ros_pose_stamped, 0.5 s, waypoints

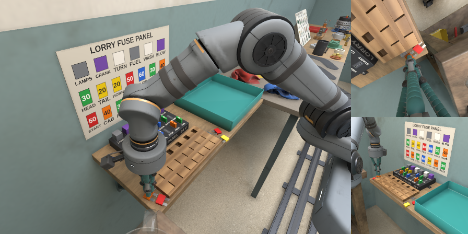R 517 319 30, 1 0 -100, -97 -23 -1, 2. Base. Camera 265 519 542, 50 -62 -61, -76 -65 3
pose: {position: {x: 0.5171, y: 0.3187, z: 0.0299}, orientation: {x: -0.784, y: 0.621, z: -0.003, w: 0.002}}
gripper: {position: 0.0018}
base: {forward: 0.0000, left: 0.0000, turn_left: 0.000}

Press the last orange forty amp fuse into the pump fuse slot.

pose: {position: {x: 0.5171, y: 0.3187, z: 0.0199}, orientation: {x: -0.785, y: 0.619, z: -0.002, w: 0.005}}
gripper: {position: 0.0012}
base: {forward: 0.0000, left: -0.0005, turn_left: 0.000}
